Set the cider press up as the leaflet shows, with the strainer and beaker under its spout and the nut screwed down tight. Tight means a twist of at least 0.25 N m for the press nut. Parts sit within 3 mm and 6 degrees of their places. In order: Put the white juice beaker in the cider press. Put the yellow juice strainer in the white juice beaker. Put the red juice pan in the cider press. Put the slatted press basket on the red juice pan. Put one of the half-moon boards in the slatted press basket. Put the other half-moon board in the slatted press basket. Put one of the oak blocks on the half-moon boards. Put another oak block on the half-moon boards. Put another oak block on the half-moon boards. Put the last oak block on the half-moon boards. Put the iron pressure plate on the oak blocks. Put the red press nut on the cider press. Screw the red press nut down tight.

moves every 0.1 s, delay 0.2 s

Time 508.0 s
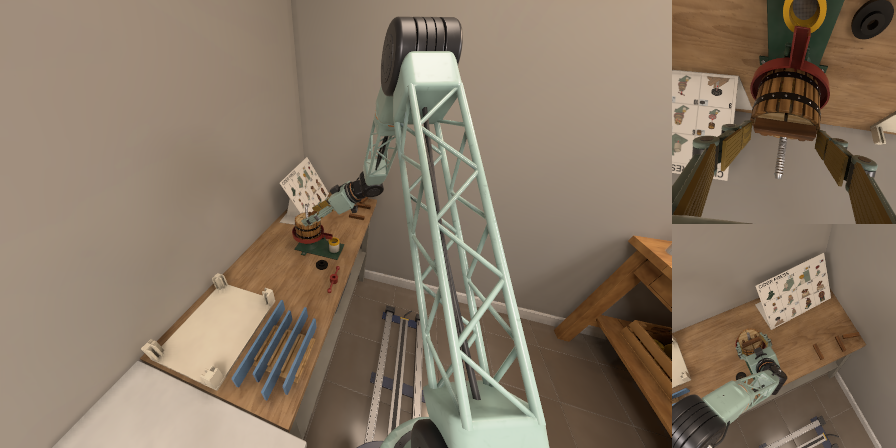C535 R466644474425561526468502405108e533496383 E480536

R517487496500501500512
R528482499500502500500
R534485506500504500500
R535496521499511500500
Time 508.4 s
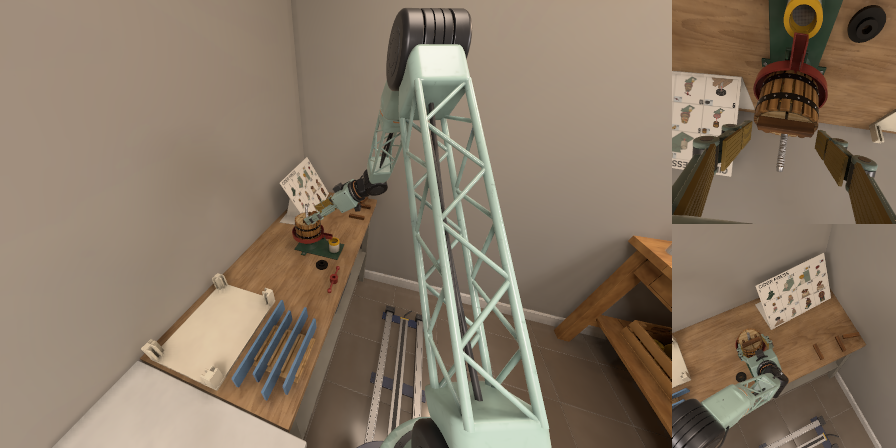C535 R471640474426561527467502406108e535494381 E480536

R534506534499518500500
R530515540500523500500
R529518540501526499500
R526518535501526499500
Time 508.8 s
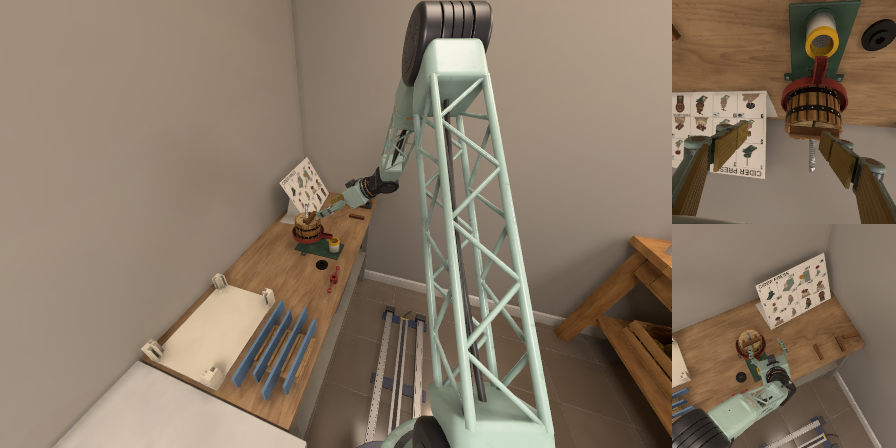C535 R486640484432561540449500414120e542492380 E480536

R522518530501525499500
R521517527501524498500
R518516524501523498500
R516516523501522498500
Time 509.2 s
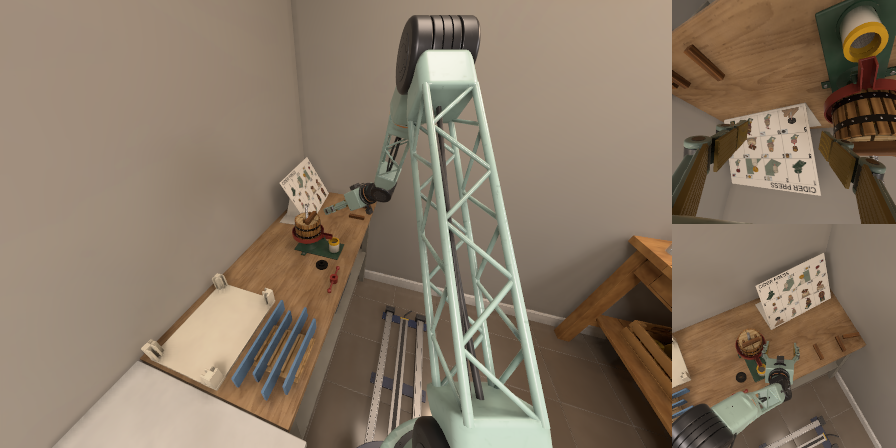C535 R498648500452561563420499439120e539497384 E480536

R516516522501521498500
R515515522500520498500
R515514521500520498500
R514516520501520498500
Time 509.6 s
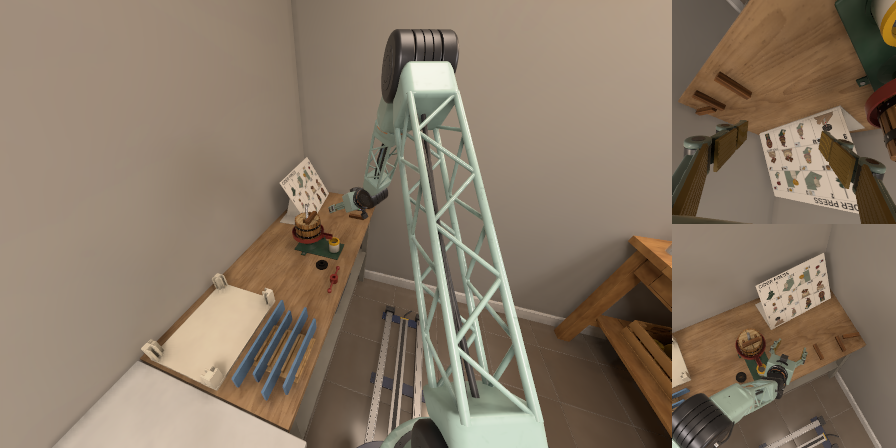C535 R505655510472561574407499464120e533501387 E480536

R514517519501519498500
R514516519501519498500
R514517520501519498500
R514518521501518498500
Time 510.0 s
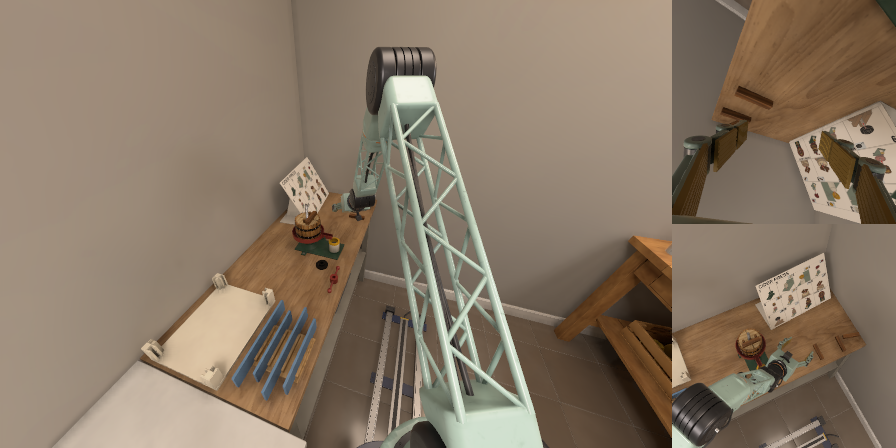C535 R511661518489562578401500487120e527506391 E480536

R516520520500518499500
R516522522500519499500
R518526525501519498500
R516526522501516498500
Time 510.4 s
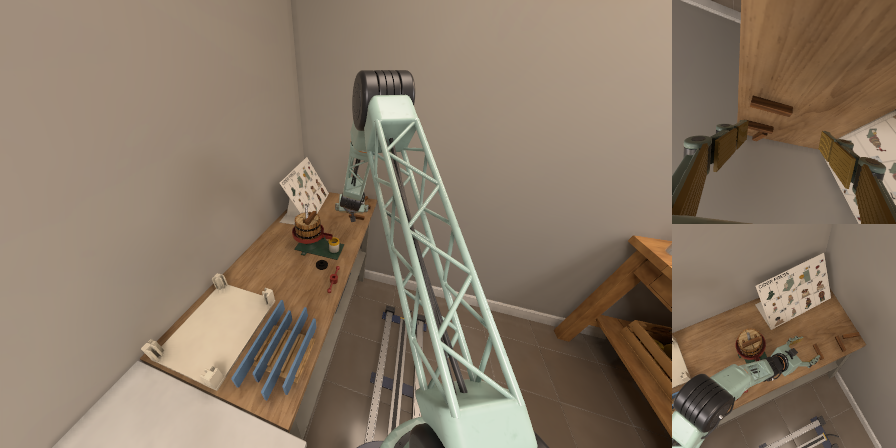C535 R519670528512562577401499515120e519519398 E480536

R512521517501511499500
R507512510501507499500
hold
hold
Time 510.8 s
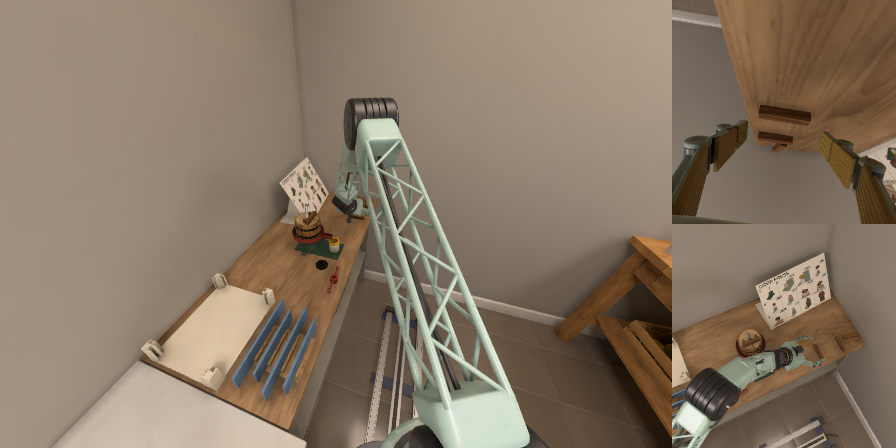C535 R524678536524562574405500531120e516529403 E480536

hold
hold
hold
R502509504
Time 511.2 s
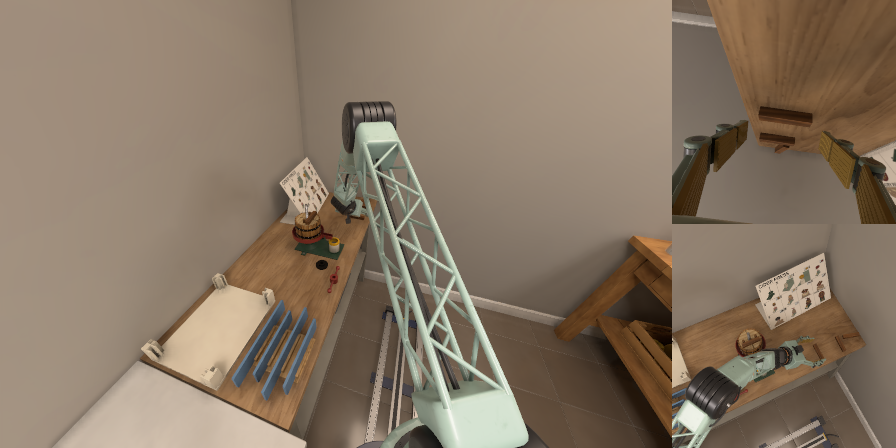C535 R524679536526562574405500533120e515532404 E480536

R503518508
R503520509
R502512507
R501506503
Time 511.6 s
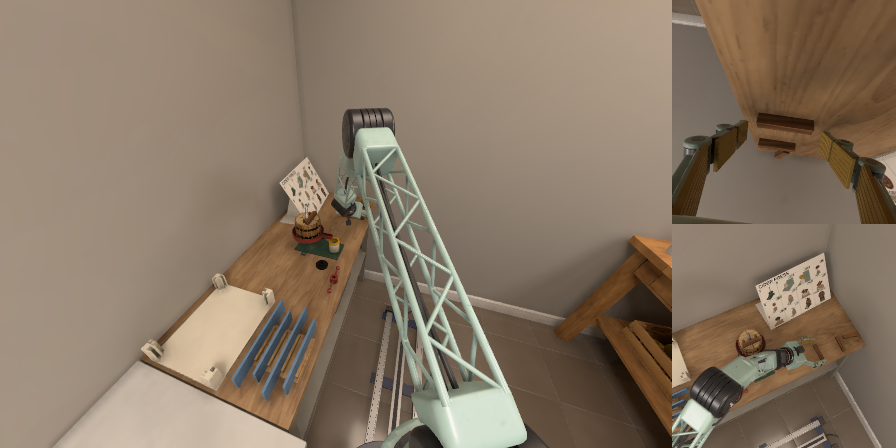C535 R525684538526562574406501533120e515535406 E480536

hold
R499499500
R500500500500500500460
R500501500500500500460
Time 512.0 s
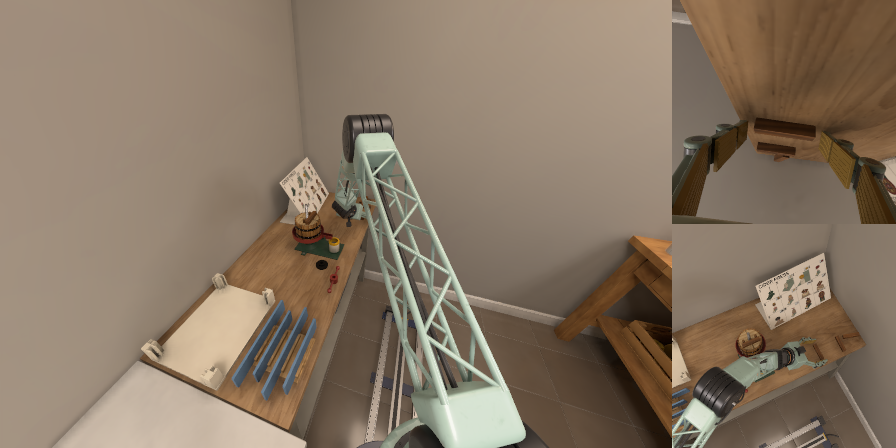C535 R526686540526562574406501533120e515539408 E480536

R500500500500500500460
R500500500500500500460
R500499500500500500460
R500499500500500500490
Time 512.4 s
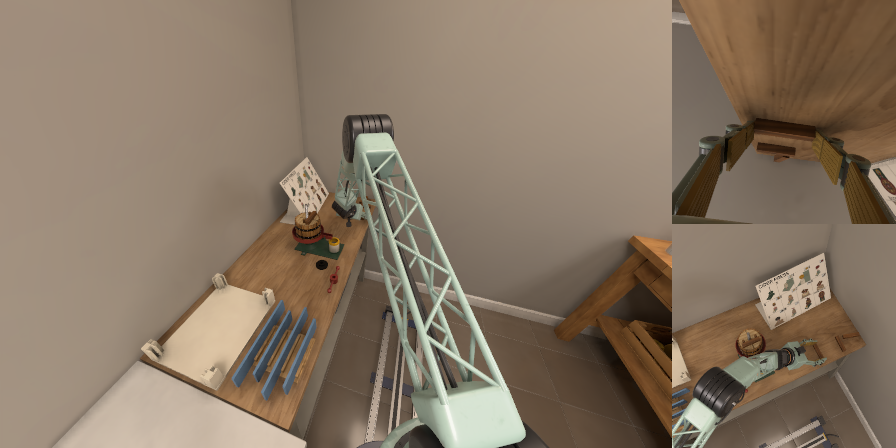C535 R526687540526562574406501533095e515539408 E480536

R500500500500500500490
R500500500500500500490
hold
hold
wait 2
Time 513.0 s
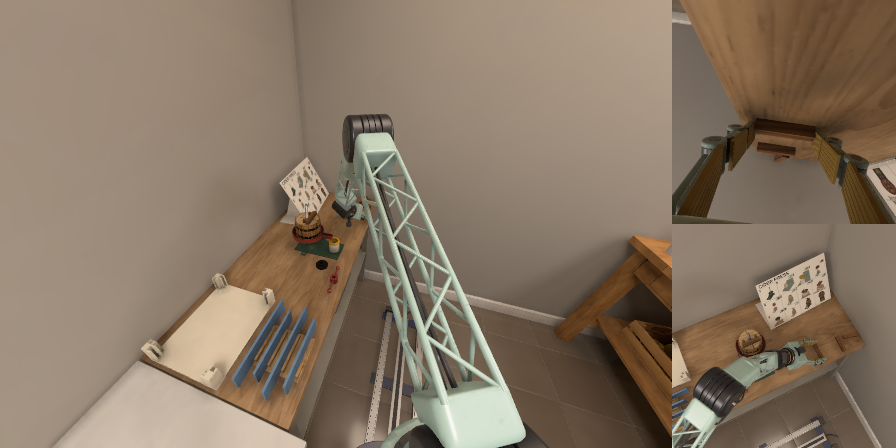C535 R526686540526562574406501533094e515539408 E480536

R498490500
R495479500500499500500
R484470498500495500500
R473468496499491500500
R463466494499487500500
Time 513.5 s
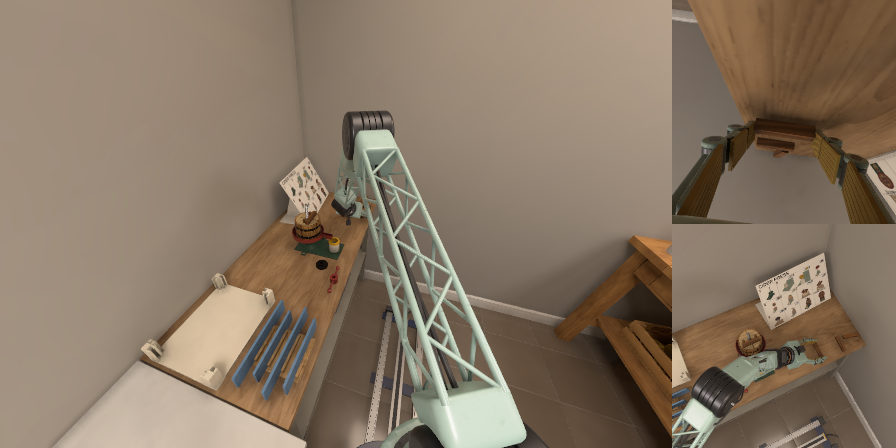C535 R524680540525561575405500531094e515533405 E480536

R460467492499484500500
R463471491500482501500
R467475490500482501500
R470478489499483502500
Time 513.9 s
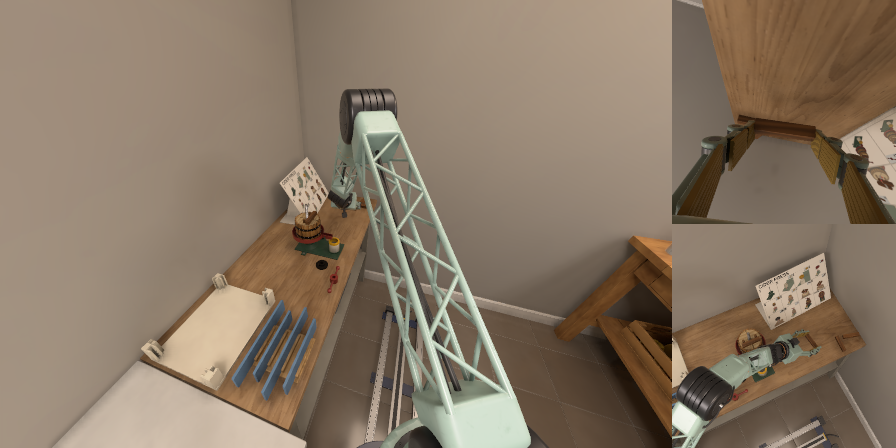C535 R508666537511561579401502512094e514520398 E480536

R473481488499484502500
R477482489499484501500
R478484488499484501500
R479484487499485501500
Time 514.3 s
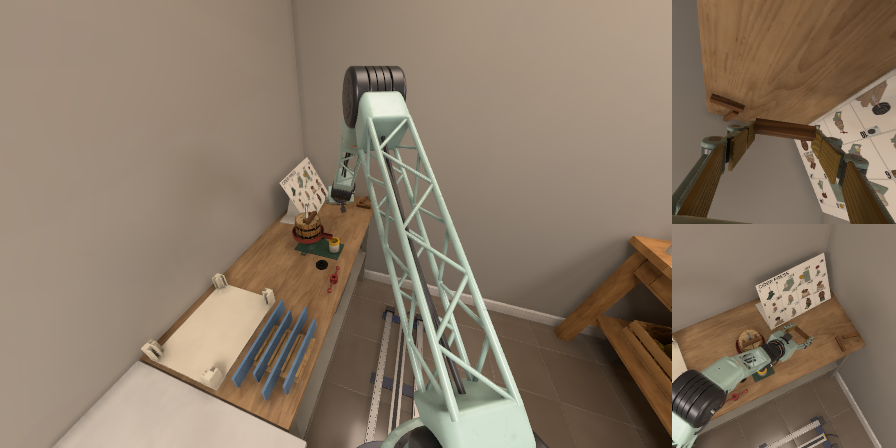C535 R496656531492561579401502489094e516511392 E480536

R480484487499486501500
R480485487500485501500
R480485485500484502500
R479485484499484502500
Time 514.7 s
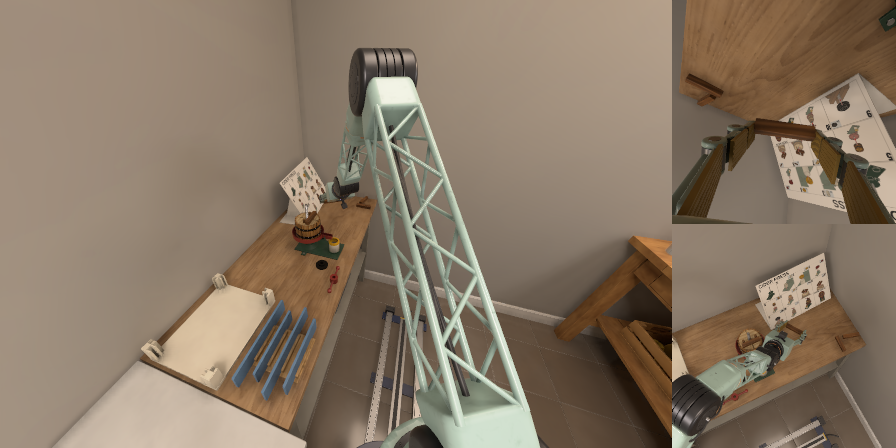C535 R488650527479562576404502471094e519506389 E480536

R479485482499484501500
R478484480499483501500
R477483479499482501500
R474481476499479501500
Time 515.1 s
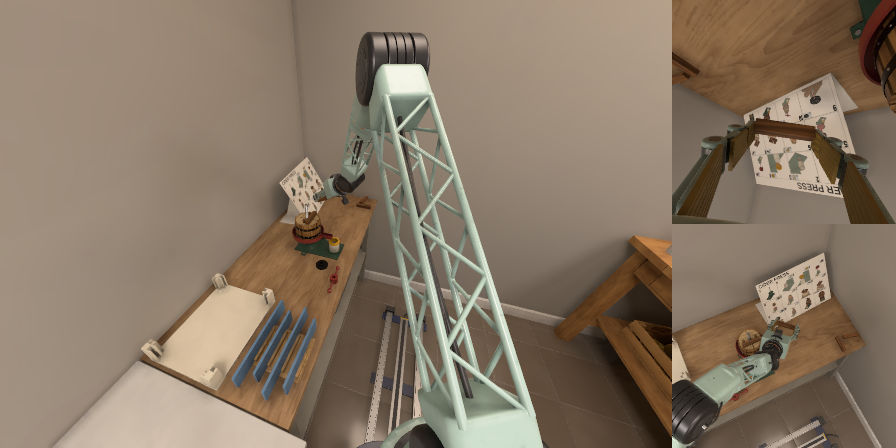C535 R479643520463561570413503451094e522501385 E480536

R471479471499477501500
R469479466498476501500
R468479461498476501500
R470483456498477501500
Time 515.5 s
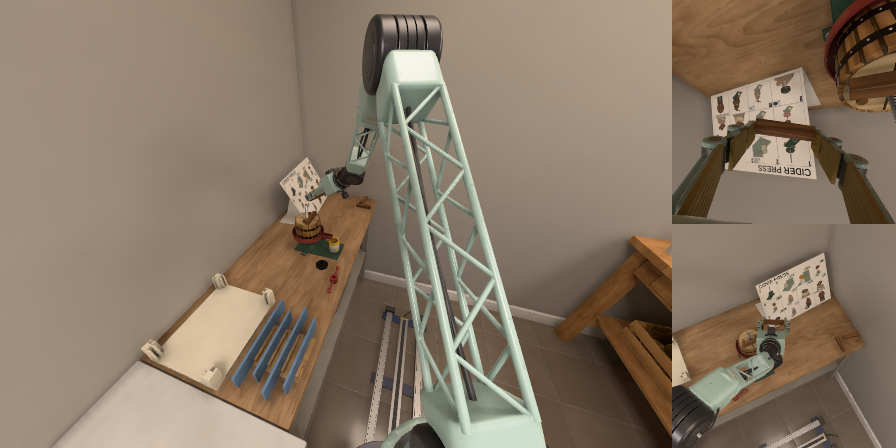C535 R466633507443562555432503426094e525494380 E480536

R472489453498478502500
R481503456498482502500
R492519460498486502500
R500528472499490502500
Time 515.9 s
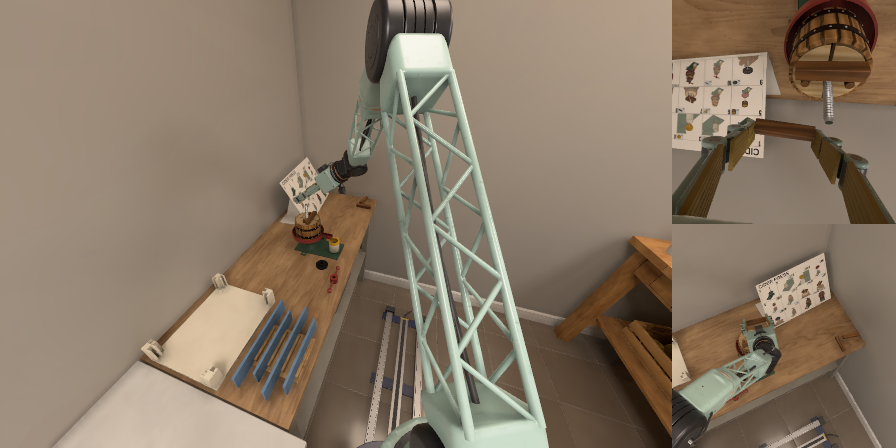C535 R454626488430562535457503410094e525490376 E480536

R506528486
R506519495
R503508499
hold
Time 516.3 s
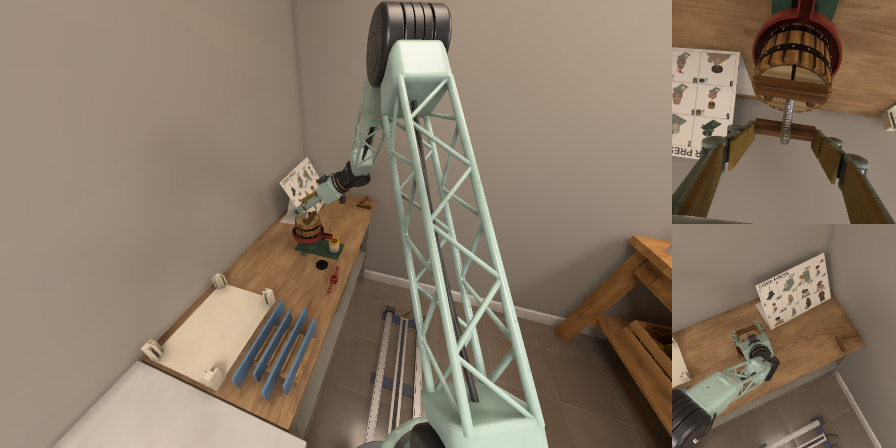C535 R454637478425561527467502406094e527495381 E480536

hold
R503502499499500499500
R506504498
R506505498
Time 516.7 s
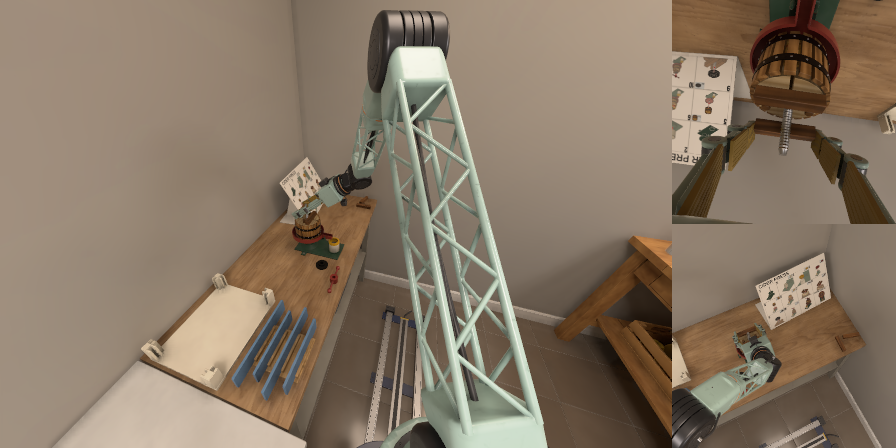C535 R454638478425561526468501405094e527495381 E480536

R504506499
R501508500
R500509500
R500509500500500499500
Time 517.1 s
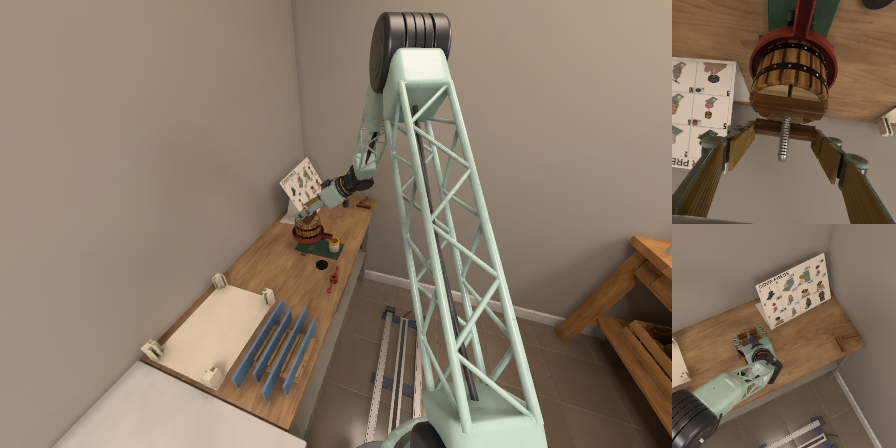C535 R457640478426562526468501405094e528496382 E480536

R500508500
R500505500
hold
hold
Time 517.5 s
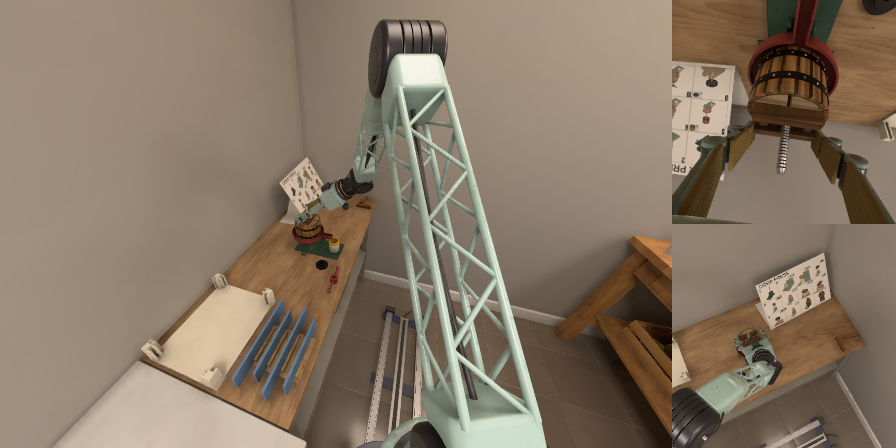C535 R457643478426562526468501405094e527498384 E480536

R500500500500500500513
hold
hold
hold
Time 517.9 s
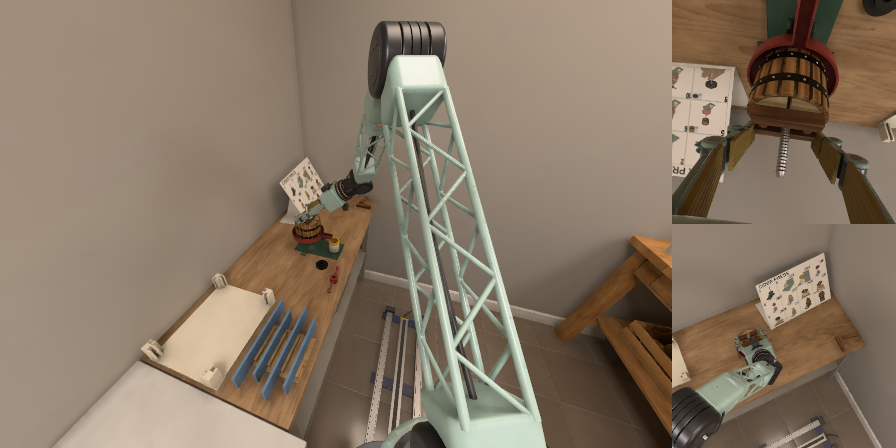C535 R457644478426562526468501405100e527498384 E480536

hold
hold
R508494497
R517487495500500500460
R528480497500503500460
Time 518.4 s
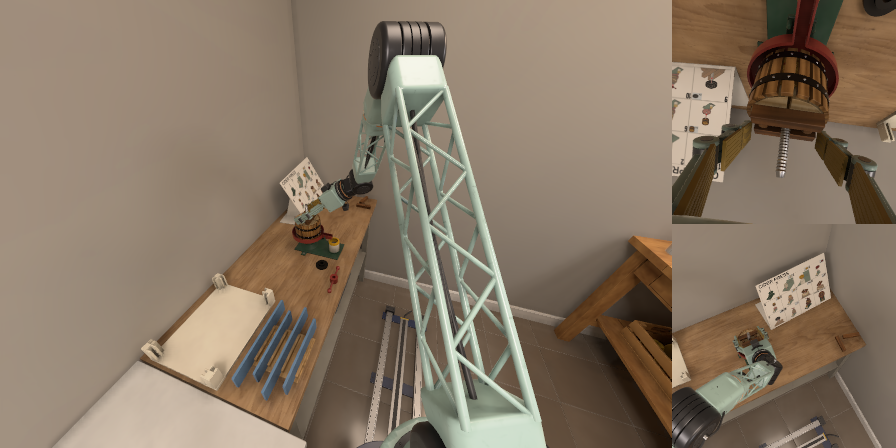C535 R457644477426562526468501405108e527498384 E480536

R535480503499506499460
R540483511498511498500
R540487519498515498460
R536494524498518497460
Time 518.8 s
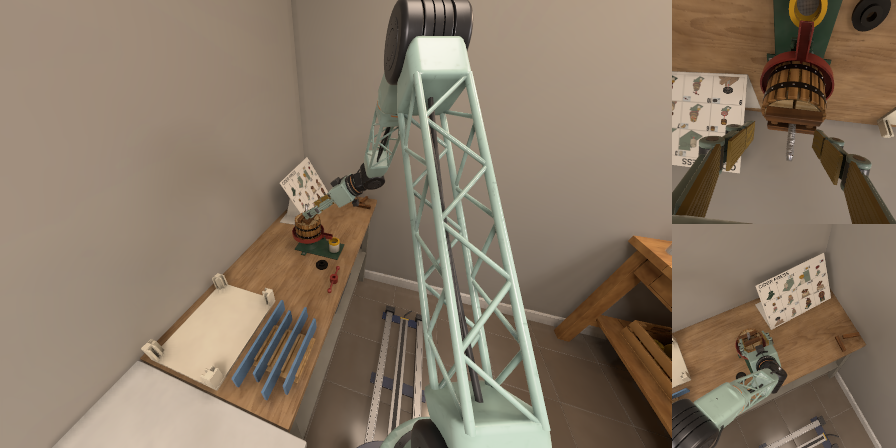C535 R472635479430563533458500409085e535490377 E480536

R534499527497519497466
R530503528497519497500
R529505529498519497500
R525507528498519497500
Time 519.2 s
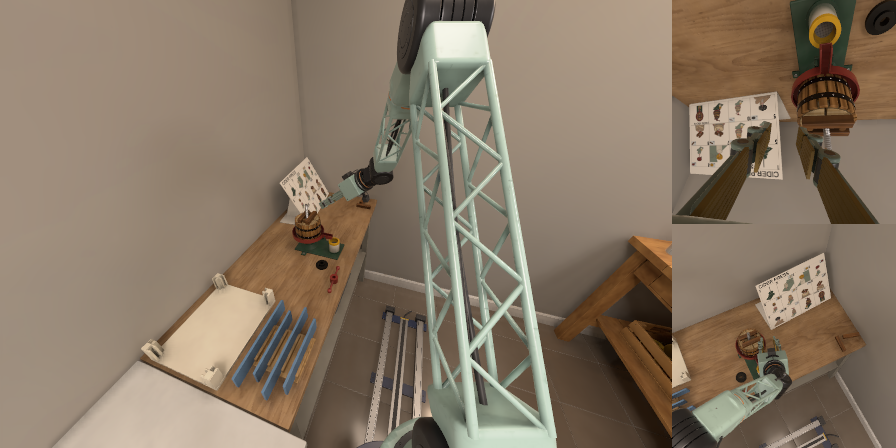C535 R487634490442567546436498423037e538487375 E480536

R524508528497520497500
R522509529497520497500
R521510529498520497500
R521512531498520496500
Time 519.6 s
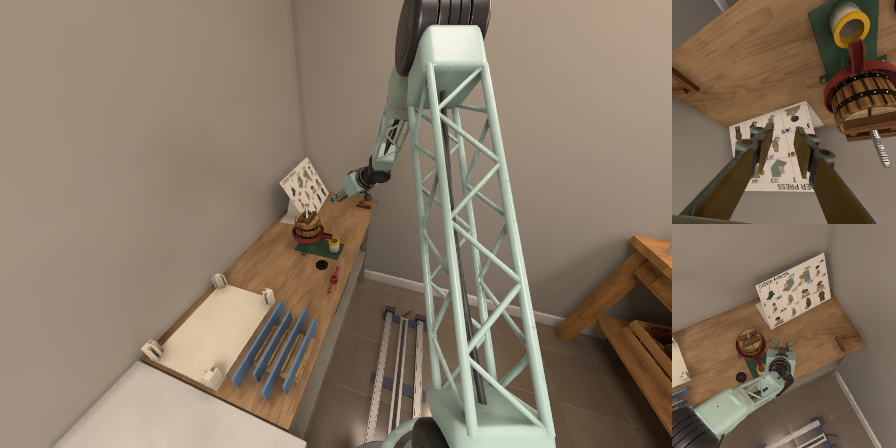C535 R497637501455570555420496440036e538488376 E480536

R522514534499519494500
R524517539500516489500
R526519542501513485500
R526519546501512484500
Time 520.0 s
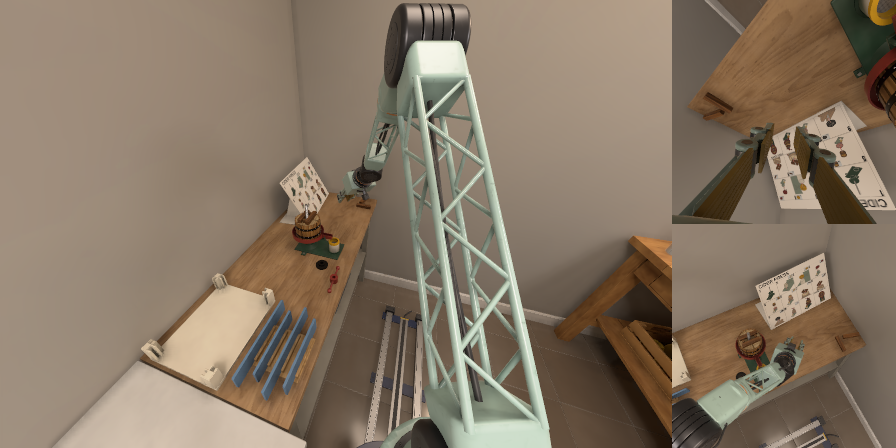C535 R508644516478575562406501465036e533495382 E480536

R525518549501513483500
R523516552501515485500
R520515550502516489500
R517515543503518494500
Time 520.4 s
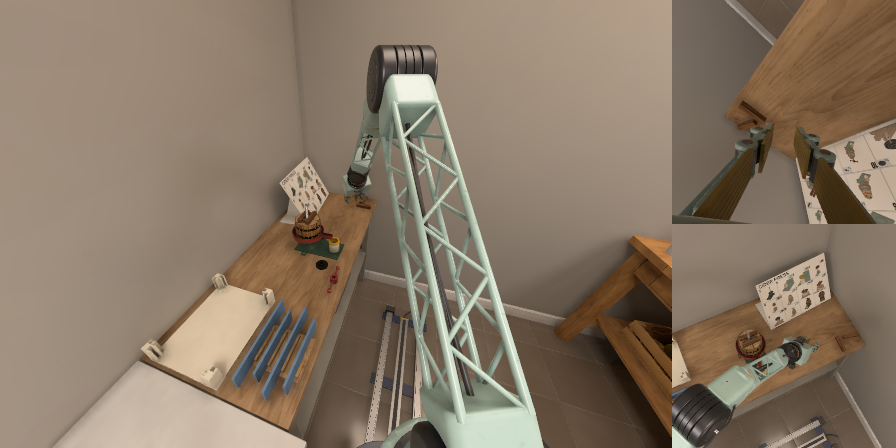C535 R519654534504577563404521481037e526510393 E480536

R514514536503519498500
R512514533504520500500
R512516533505519501500
R511517534506518502500
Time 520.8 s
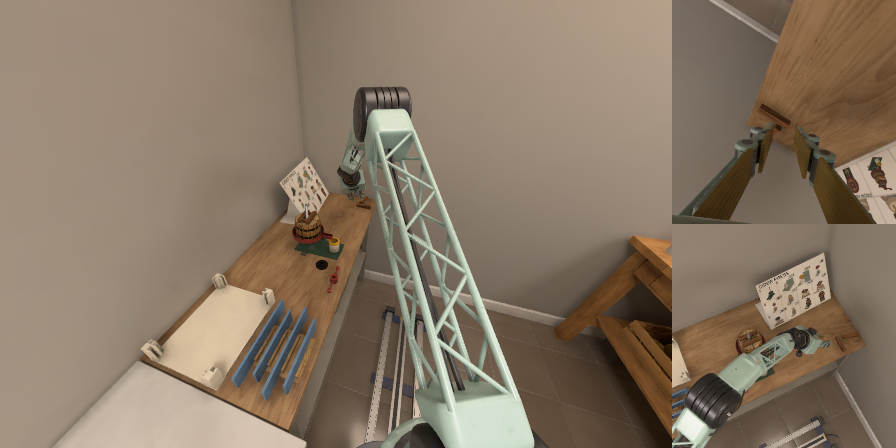C535 R526661550523577560403523508036e521528403 E480536

R511517534507518503500
R510518535508518504500
R510520536509517504500
R509519536509514504500
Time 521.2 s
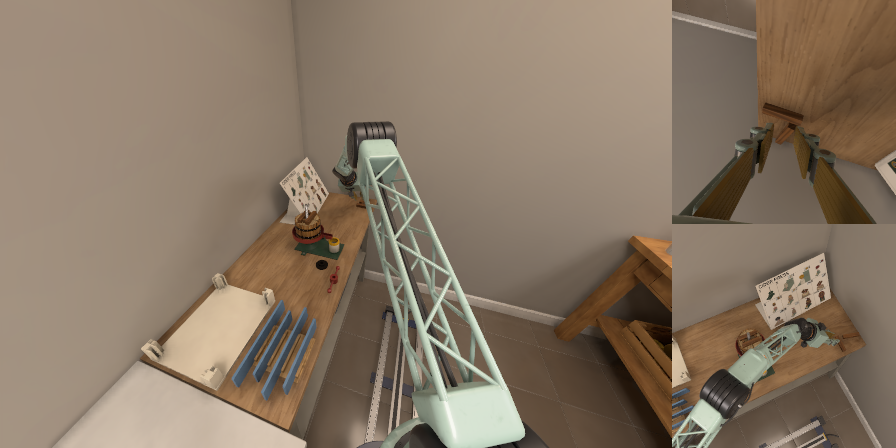C535 R530667562532576557407517531036e519544410 E480536

R508518535510512503500
R506516531510510503500
R504514526509507502500
R503508518508504501500
